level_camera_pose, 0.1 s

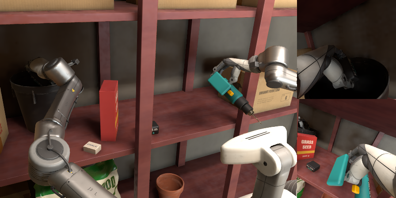R 292 366 1039, -45 88 16, -47 -39 79, 35, tips 14 22 134, 25 74 135, 7 74 135, -11 74 131. L -418 382 1093, -22 72 65, 78 53 -32, 79, tips 11 -4 134, 26 -99 136, 7 -100 136, -10 -100 131. Camera 612, 1 39 92, 100 -4 0
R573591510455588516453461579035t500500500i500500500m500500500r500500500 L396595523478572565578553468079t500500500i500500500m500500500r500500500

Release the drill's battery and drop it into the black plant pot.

R573591509456588517452461579021t509553474i497472489m499486494r500494498 L396595523478572566578553468064t501444486i497532497m499518498r500508500
